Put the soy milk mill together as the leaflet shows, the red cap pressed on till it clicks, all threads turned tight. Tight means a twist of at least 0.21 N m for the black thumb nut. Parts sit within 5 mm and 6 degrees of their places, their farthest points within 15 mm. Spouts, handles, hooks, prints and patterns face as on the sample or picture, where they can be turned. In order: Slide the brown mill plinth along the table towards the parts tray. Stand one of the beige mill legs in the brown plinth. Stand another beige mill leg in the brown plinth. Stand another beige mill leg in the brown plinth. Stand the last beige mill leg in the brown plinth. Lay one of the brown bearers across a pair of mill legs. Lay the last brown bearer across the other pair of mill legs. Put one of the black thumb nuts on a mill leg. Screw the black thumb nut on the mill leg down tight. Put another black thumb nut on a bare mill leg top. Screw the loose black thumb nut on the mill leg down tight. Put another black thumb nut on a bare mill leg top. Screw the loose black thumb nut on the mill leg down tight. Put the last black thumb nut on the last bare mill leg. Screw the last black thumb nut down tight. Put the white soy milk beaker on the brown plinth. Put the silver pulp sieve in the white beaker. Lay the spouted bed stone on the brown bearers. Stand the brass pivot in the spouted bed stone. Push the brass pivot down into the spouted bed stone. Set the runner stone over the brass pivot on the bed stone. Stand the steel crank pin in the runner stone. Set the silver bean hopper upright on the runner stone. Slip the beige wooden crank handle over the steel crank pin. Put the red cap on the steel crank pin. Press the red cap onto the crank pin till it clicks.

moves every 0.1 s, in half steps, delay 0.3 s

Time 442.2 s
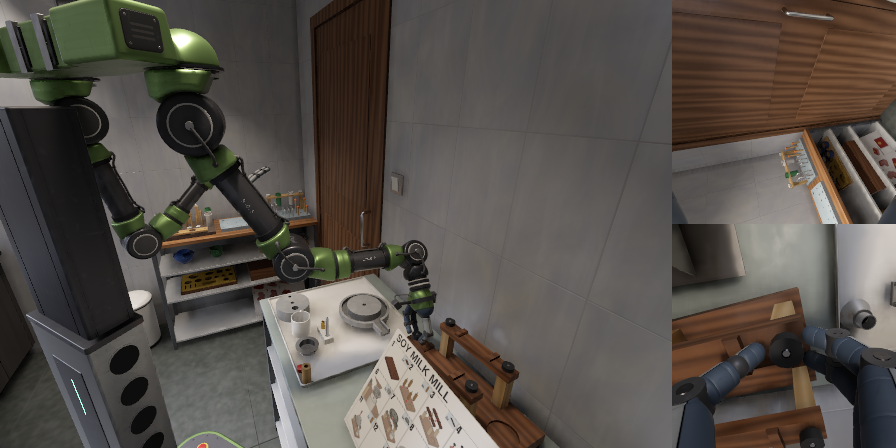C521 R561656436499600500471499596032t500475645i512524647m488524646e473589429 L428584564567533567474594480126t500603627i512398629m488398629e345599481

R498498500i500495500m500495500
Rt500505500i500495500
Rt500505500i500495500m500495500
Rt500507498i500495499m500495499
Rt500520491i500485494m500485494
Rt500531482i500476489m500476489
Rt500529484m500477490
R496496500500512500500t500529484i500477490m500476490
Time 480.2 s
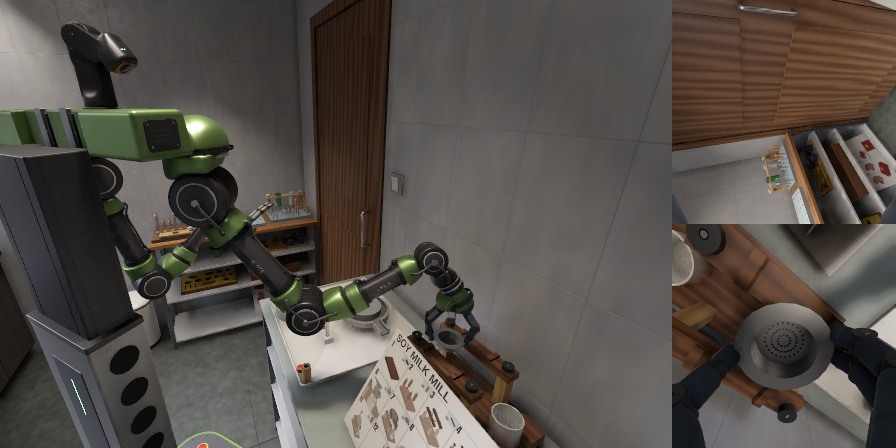C521 R581645414499600499406499534073t500454646i512544647m488546647e486619417 L428621564567533567474594480126t500603627i512398629m488398629e345636481

R573516401500496498500
R559544416
R544572432
R527594457
R513596478
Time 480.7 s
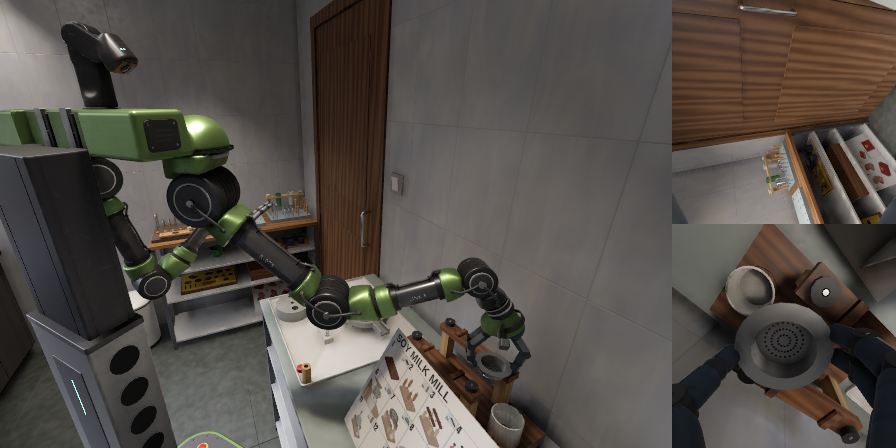C521 R601648390499600499405499531073t500454646i512544647m488546647e500606407 L428621564567533567474594480126t500603627i512398629m488398629e345636481

R502576494
R498552500
hold
R496510502
hold
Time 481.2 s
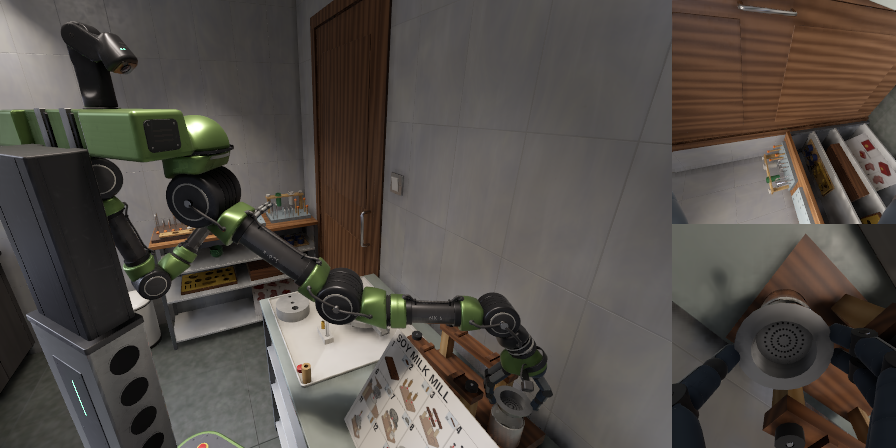C521 R605664384499600499405500531073t500454646i512544647m488546647e503601404 L428621564567533567474594480126t500603627i512398629m488398629e345636481

hold
hold
hold
hold
hold
R496494498
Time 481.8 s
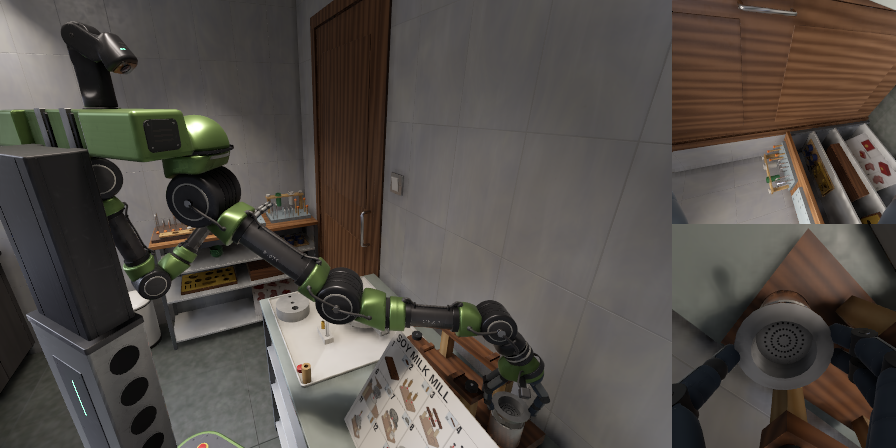C521 R605667385500600499405500531073t500454646i512544647m488546647e503601404 L428621564567533567474594480126t500603627i512398629m488398629e345636481

hold
hold
R496498500
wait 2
R496508500502498500500
R496518500
R496528498
R496530498
R496526498
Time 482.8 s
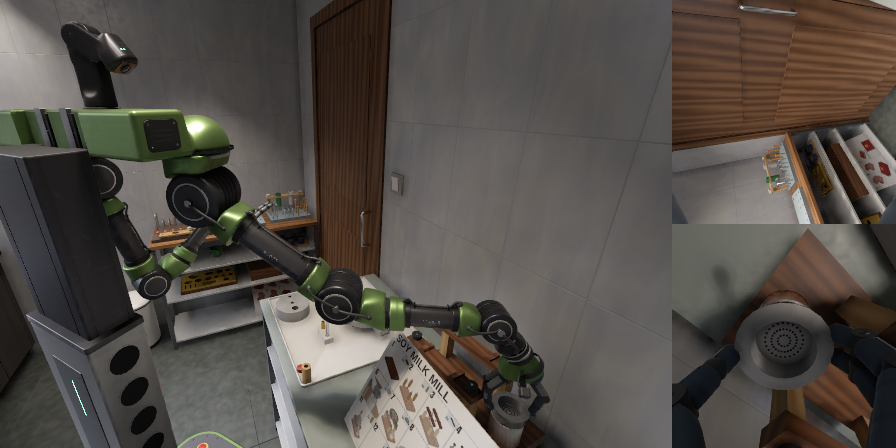C521 R605667385500600500405500530073t500454646i512544647m488546647e503601404 L428621564567533567474594480126t500603627i512398629m488398629e345636481

R496518500
R496512500
R496508500
hold
R498500498
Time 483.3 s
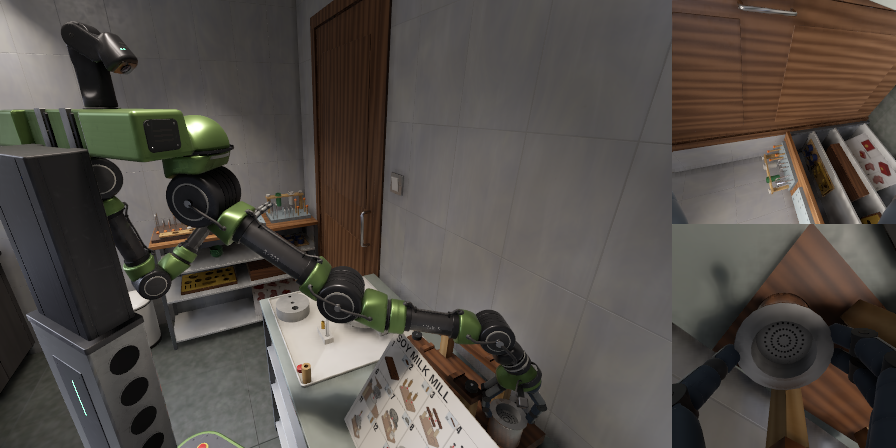C521 R605674385500600500405500530073t500454646i512544647m488546647e504600404 L428621564567533567474594480126t500603627i512398629m488398629e345636481

hold
hold
R496498500
hold
hold
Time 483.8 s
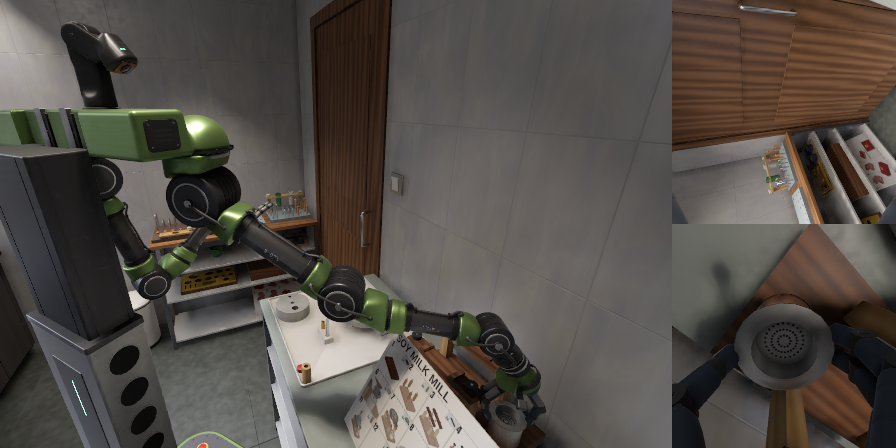C521 R605675384500600500405500530073t500455646i512544647m488546647e505599404 L428621564567533567474594480126t500603627i512398629m488398629e345636481

hold
R496498500
Rt500503500i500498500m500497500
hold
Rt500502500m500498500
Rt500501500i500499500m500499500
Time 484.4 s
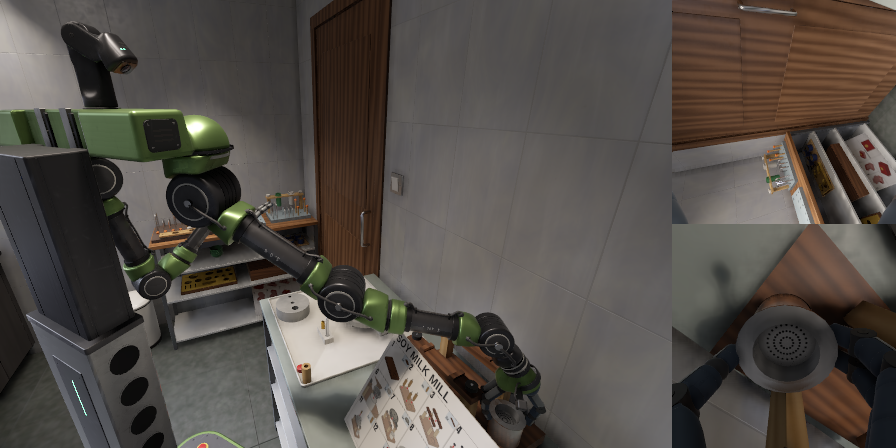C521 R605675385500600500405500530070t500456646i512543647m488544647e505600404 L428621564567533567474594480126t500603627i512398629m488398629e345636481

hold
Rt500501500
Rt500501500i500499500m500499500
Rt500498500i500502500m500502500
Rt500497500i500503500m500503500
Rt500495500i500505500m500505500
Rt500493500i500507500m500507500
Rm500505500
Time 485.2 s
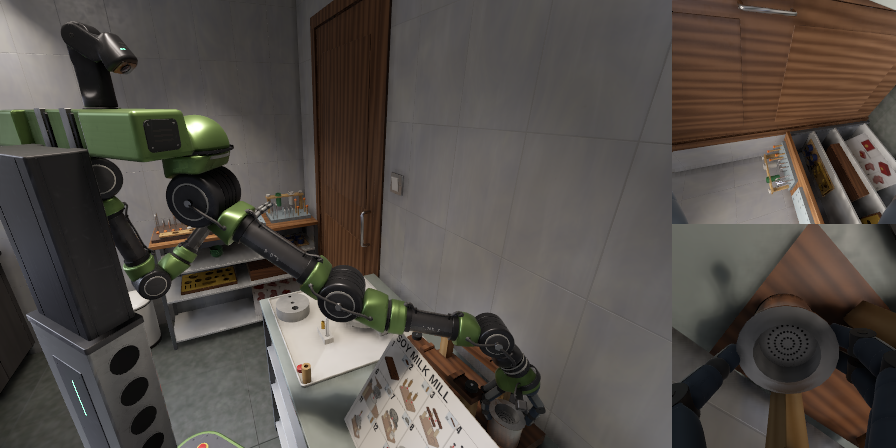C521 R605675385500600500405500530071t500456646i512543647m488544647e505600404 L428621564567533567474594480126t500603627i512398629m488398629e345636481

Ri500505500
Ri500504500
hold
Ri500503499
hold
hold
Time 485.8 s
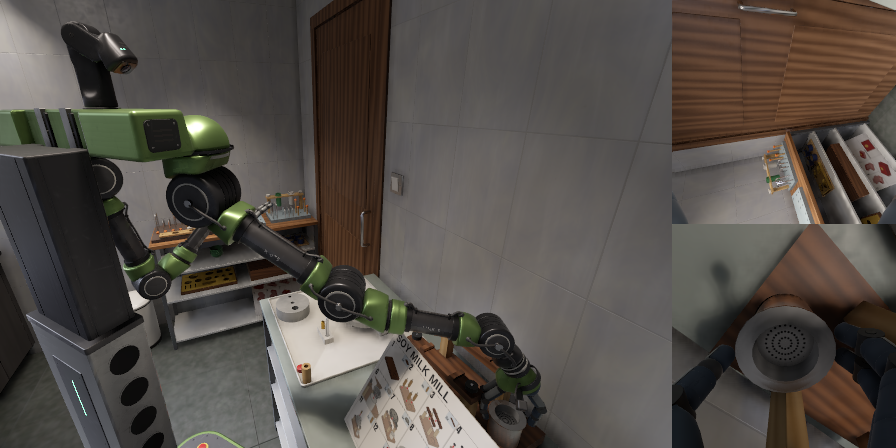C521 R605675385500600500405500530086t500448646i512552647m488551647e505599404 L428621564567533567474594480126t500603627i512398629m488398629e345636481

R494490500
R494480500t500504500i500497500m500496500
R494460500t500512500i500488500m500489500
R496440500i500488500m500489500
R496410504502502500500t500512500i500488500m500488500
R496384508504504498500t500512500i500488500m500488500
R497366518510510498500t500512500i500488500m500488500
